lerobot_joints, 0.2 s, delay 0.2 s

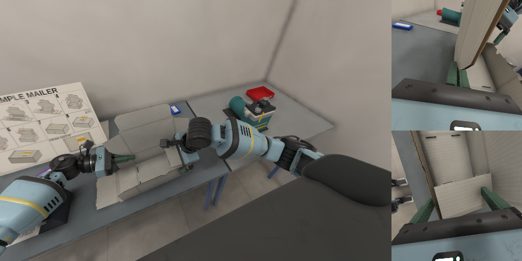R joints 71 33 -59 115 48 -83 153, 484 -78 856, 32 32 -89, 94 2 34, 110. L joints 73 32 -61 66 -45 60 -94, 570 95 844, 2 -96 -27, -100 -2 -1, 3. Torso joints 425. Base. Camera 178 -31 1334, 63 -27 -73, -39 -92 0
{"right_j1.pos": 70.8, "right_j2.pos": 32.6, "right_j3.pos": -58.9, "right_j4.pos": 115.3, "right_j5.pos": 48.1, "right_j6.pos": -82.6, "right_j7.pos": 152.5, "right_grip.pos": 100, "left_j1.pos": 73.0, "left_j2.pos": 32.5, "left_j3.pos": -60.8, "left_j4.pos": 65.5, "left_j5.pos": -45.1, "left_j6.pos": 60.1, "left_j7.pos": -93.6, "left_grip.pos": 2, "t1.pos": 425.0, "forward.pos": 0.0, "left.pos": 0.0, "turn_left.pos": 0.0}

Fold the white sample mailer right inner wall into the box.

{"right_j1.pos": 76.6, "right_j2.pos": 21.7, "right_j3.pos": -64.4, "right_j4.pos": 98.2, "right_j5.pos": 53.4, "right_j6.pos": -98.4, "right_j7.pos": 152.9, "right_grip.pos": 100, "left_j1.pos": 73.2, "left_j2.pos": 32.1, "left_j3.pos": -60.9, "left_j4.pos": 65.3, "left_j5.pos": -45.0, "left_j6.pos": 60.7, "left_j7.pos": -93.6, "left_grip.pos": 0, "t1.pos": 424.9, "forward.pos": 0.0, "left.pos": 0.0, "turn_left.pos": 0.0}
